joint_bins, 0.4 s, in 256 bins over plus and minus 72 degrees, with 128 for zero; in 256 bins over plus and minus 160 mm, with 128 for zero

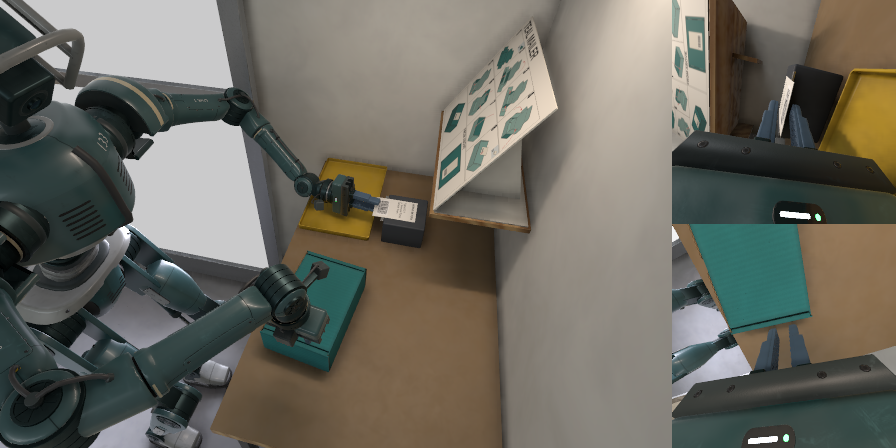R joints 88 31 -90 83 -86 78 -28, 534 -103 940, 4 21 -98, 98 -17 1, 16. L joints 49 60 -85 83 100 36 66, 613 349 878, 98 -20 -1, -1 1 -100, 18. Torso joints 384. Base. Camera 677 -464 1637, -15 68 -72, 98 21 0

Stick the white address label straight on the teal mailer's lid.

128 128 128 128 128 128 128 36 128 128 128 128 128 128 128 0 128 128 128 128
